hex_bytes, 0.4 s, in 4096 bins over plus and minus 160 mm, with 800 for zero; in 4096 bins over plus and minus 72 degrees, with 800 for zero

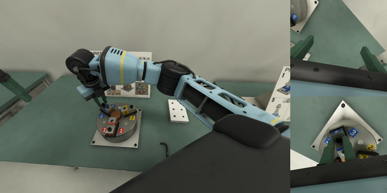R -211 362 309, -1 100 1, 67 0 74, 20. L -401 204 168, 0 100 -1, -90 0 -44, 110. Base. Head -26 46. Camera 507, 0 72 70, 100 0 0

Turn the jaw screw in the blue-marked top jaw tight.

8048027FC7FC8032D3BEE800800800800800800000800800800800800
